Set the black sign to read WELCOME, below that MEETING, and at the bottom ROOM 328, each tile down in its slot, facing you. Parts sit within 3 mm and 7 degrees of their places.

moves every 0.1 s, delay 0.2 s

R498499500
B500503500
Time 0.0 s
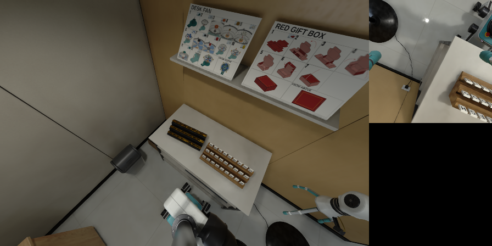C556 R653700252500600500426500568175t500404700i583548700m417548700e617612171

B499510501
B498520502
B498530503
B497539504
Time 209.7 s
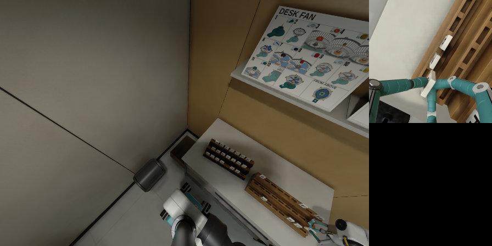C556 R691747223500600501566500575003t500489697i503505696m496505697e622659162

R450489554
R450494554500497501500e509504517
R450497554e511505522
R450498555500497500500
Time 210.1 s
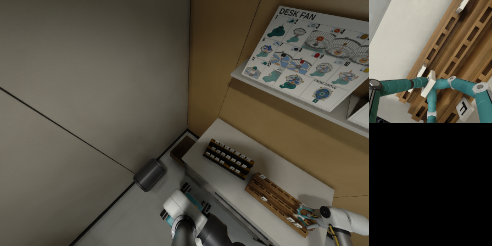C556 R674740243500600500564500577003t500489697i503505696m496505697e624660166

R449498555
R449498555500498500500
R450498554501498500500
R450499555501497501500
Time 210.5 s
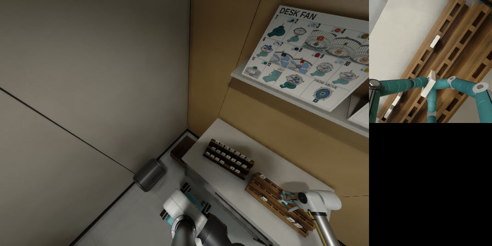C556 R658739261500600500562500579003t500489697i503505696m496505697e628662174

R450500554e510510544
R450503554500497501500e509510549
R450507553e506512551
R452515551500498500500e503516551
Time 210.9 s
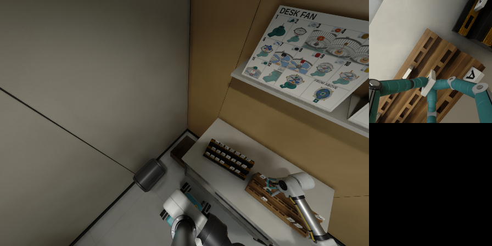C556 R641740280500600500559500580003t500489697i503505696m496505697e633667189

R456523548501498500500e499520548
R465532537e497520537
R475536526
R486534513501499500500
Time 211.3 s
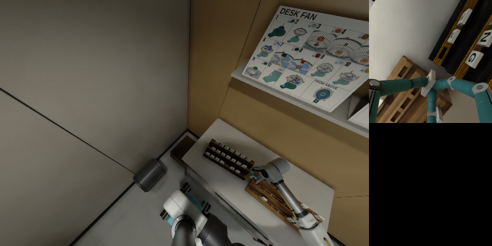C556 R624745299500600500557500582003t500489697i503505696m496505697e635672208

R493526506
R497515501
hold
hold
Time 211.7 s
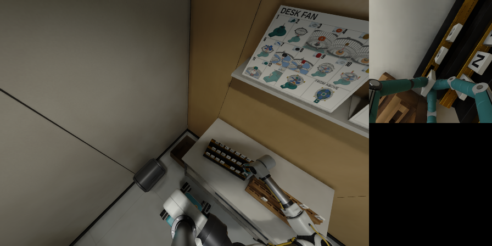C556 R618757306499600500556500583003t500489697i503505696m496505697e633678215

hold
R498499500
R497501501498498499500
R496503501497496498500
R496504502
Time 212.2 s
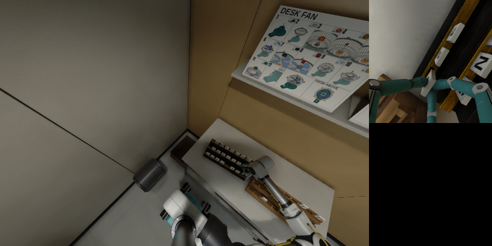C556 R618759306500600501556500583003t500489697i503505696m496505697e633679215

R496504501
R498505500
R498505499
R499506500
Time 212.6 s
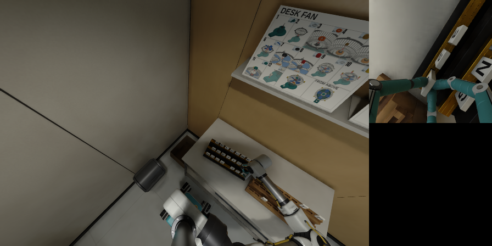C556 R617760306501600498553501585003t500489697i503505696m496505697e633680218

R499505500
R499506500
R499505500
R498503500
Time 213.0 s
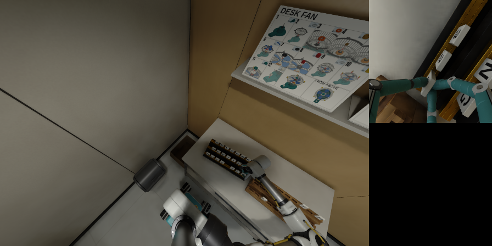C556 R617763306501600498553501585003t500489697i502505696m496505697e632681218

R498501500
hold
hold
R498498500t500517494i482487491m519488491
Rt500503499i497498499m503498499
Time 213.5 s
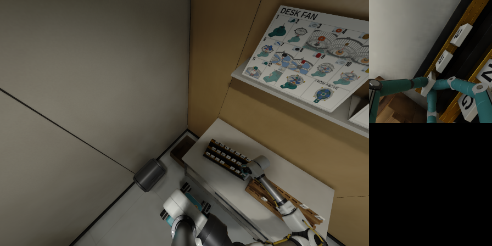C556 R617764306501600498553501585003t500489697i502505696m496505697e632682218

Rt500499500i501500500m499500500
Rt500499500i501501500m499500500
R499498500t500499500i501500500m499500500
R499496500t500498500i502501500m498501500
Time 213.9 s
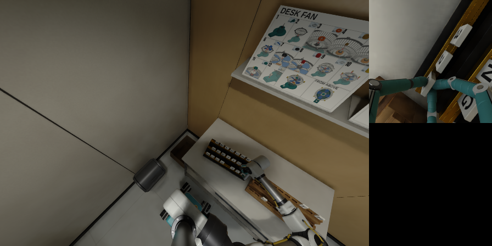C556 R617764306501600498553501585006t500488698i504506697m494506697e632682218

R499488500t500491500i510504500m491504500
R499476500t500483501i517507502m485507501
R497459500t500480501i521509502m481509501
R494446500501500501500t500481501i520509502m481510502
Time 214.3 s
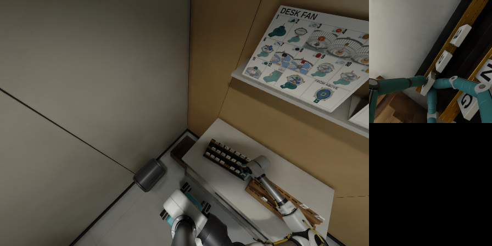C556 R617763306501600498553501585013t500484698i507508697m491508698e632681218

R486437501t500483501i518509501m482509501e506474500
R477435503501500501500t500483501i517509501m482509501e505473506
R465438506501501500500t500482500i517509500m483509500e504474513
R454445508t500482500i517509500m484509500
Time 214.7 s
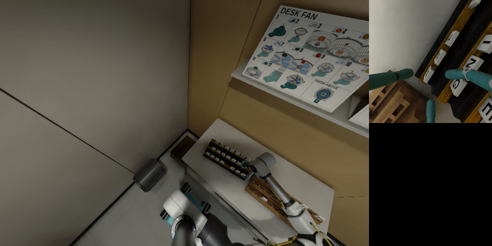C556 R615746306500600499553500585064t500459699i532519699m468519699e634675217

R445454508t500484500i515508500m486508500
R440460509499501501500t500492500i510506500
R437466510499502501500m495503500e494481538
R437471511e492471540
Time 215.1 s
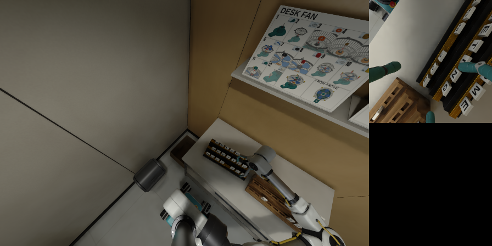C556 R601726309501600501554499584111t500436700i553530700m448530700e635666225

R442479509500501500500e491474536
R450488507500501500500e490485532
R464499505e492498522
R477507503
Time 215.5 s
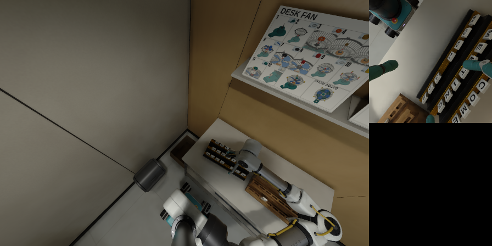C556 R577715313501600500555499583120t500434700i558533700m443533700e631657243

R489507502
hold
hold
hold
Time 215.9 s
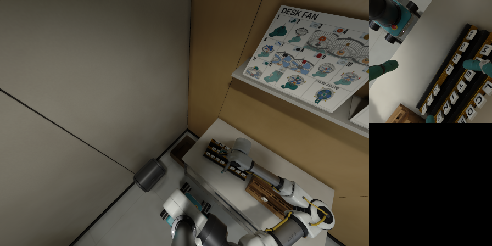C556 R570716314500600500556500583120t500434700i558533700m443533700e630657247

hold
hold
hold
hold
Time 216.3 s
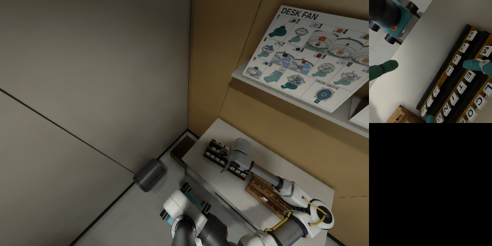C556 R570717314500600500556500583120t500434700i558533700m443533700e630657247

hold
hold
hold
hold
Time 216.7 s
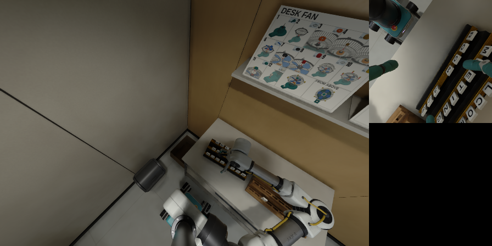C556 R570717314500600500556500583120t500434700i558533700m443533700e630657247

done
